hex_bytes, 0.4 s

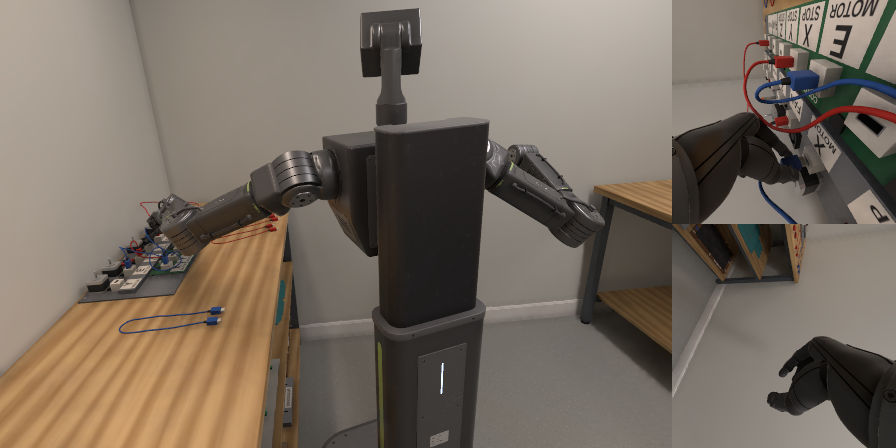R 508 388 1319, 35 70 63, -85 -4 52, 13, tips 13 21 104, 13 57 105, 5 37 62, -8 34 55, -18 33 50. L -642 469 1211, -75 65 -9, 15 5 -99, 7, tips 10 -22 107, 14 -47 107, 5 -37 57, -9 -35 50, -18 -34 45. Base. Camera 526, -2 36 93, 100 6 0

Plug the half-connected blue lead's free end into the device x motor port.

800800800800800800D598008008008008008008008008008008008008008008008197F881C846839829FFF800800800800800800800800800800800800800800800800800800
